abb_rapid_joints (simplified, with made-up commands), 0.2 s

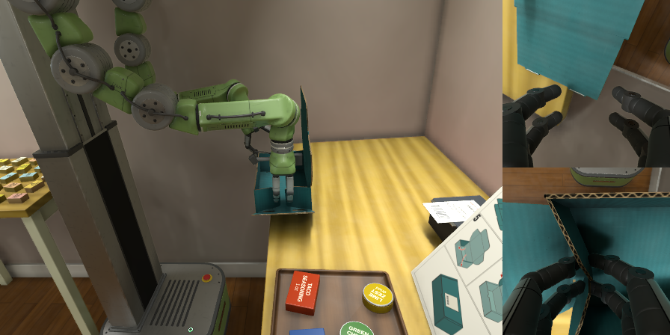R joints -12 10 30 47 146 108 64, 524 -101 36, -4 0 -100, -6 100 0, 0, tips 20 -6 144, 18 9 145, -18 7 144, -18 -8 145. L joints 12 -13 5 102 152 87 161, 439 288 28, 34 12 -93, -89 -29 -36, 59, tips 18 38 146, 18 -38 146, -18 -38 146, -18 38 146. Torso joints 807. Base. Camera 574 -867 521, -15 88 -44, 99 12 -10
T_ROB_R: MoveAbsJ [-12.0,9.7,30.1,46.8,145.7,108.3,63.8], v10, fine, tool0;
T_ROB_R: g_MoveTo 0.0;
T_ROB_R: Set_thumb [19.6,-5.9,144.5];
T_ROB_R: Set_index [18.4,8.9,144.6];
T_ROB_R: Set_middle [-18.4,6.6,144.0];
T_ROB_R: Set_ring [-18.4,-8.1,144.5];
T_ROB_L: MoveAbsJ [12.2,-13.3,5.3,101.9,151.8,86.8,160.9], v10, fine, tool0;
T_ROB_L: g_MoveTo 59.5;
T_ROB_L: Set_thumb [18.2,37.8,146.4];
T_ROB_L: Set_index [18.4,-37.6,146.2];
T_ROB_L: Set_middle [-18.4,-37.9,146.3];
T_ROB_L: Set_ring [-18.4,37.5,146.3];
Set_torso [806.7];
Set_base [0.0,0.0,0.0];

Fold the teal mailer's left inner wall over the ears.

T_ROB_R: MoveAbsJ [-12.0,10.1,28.8,46.2,146.5,106.8,64.8], v40, fine, tool0;
T_ROB_R: Set_thumb [21.2,0.0,142.2];
T_ROB_R: Set_index [18.4,0.5,142.5];
T_ROB_R: Set_middle [-18.4,-5.6,138.4];
T_ROB_R: Set_ring [-18.4,3.9,139.7];
T_ROB_L: MoveAbsJ [12.6,-12.1,3.2,99.0,155.4,78.4,162.3], v100, fine, tool0;
T_ROB_L: g_MoveTo 59.9;
T_ROB_L: Set_thumb [18.2,38.0,146.4];
T_ROB_L: Set_index [18.4,-37.9,146.3];
T_ROB_L: Set_middle [-18.4,-37.7,146.4];
T_ROB_L: Set_ring [-18.4,38.2,146.3];
